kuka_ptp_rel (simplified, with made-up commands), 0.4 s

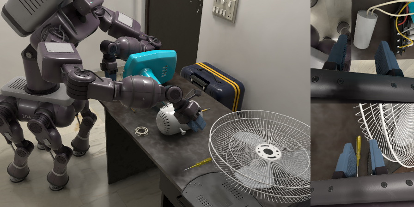R joints 111 80 -68 80 -120 44 -26, 960 -396 129, 70 -3 -72, 66 -36 66, 26. L joints 104 40 -74 144 -122 105 -17, 445 9 63, 7 -8 -99, 65 -76 11, 50. Torso joints 9. Camera 998 -1502 893, -17 84 -52, 97 22 4

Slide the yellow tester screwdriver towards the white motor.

R: PTP_REL {A1 -6.73, A2 3.29, A3 5.62, A4 -6.51, A5 31.35, A6 -8.25, A7 -20.09}
R: GRIP(29.8)
